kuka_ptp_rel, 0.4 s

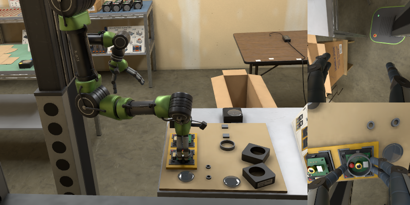R joints 18 -3 104 41 -111 84, 423 -264 985, 0 0 -100, 0 -100 0, 51, tips 0 -34 145, 12 34 147, -12 34 147. L joints 0 -57 145 0 -108 0, 136 220 1031, 34 0 -94, -94 0 -34, 126, tips 0 75 145, 12 -74 147, -12 -74 147. Torso joints 811. Base. Camera 489 -1396 1762, -13 88 -45, 99 11 -6

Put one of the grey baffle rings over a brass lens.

R: GRIP(57.4)
R: SET_thumb({thumb_x 0.0, thumb_y -13.1, thumb_z 1.9})
R: SET_index({index_x 0.0, index_y 11.1, index_z 1.2})
R: SET_middle({middle_x 0.0, middle_y 11.1, middle_z 1.2})
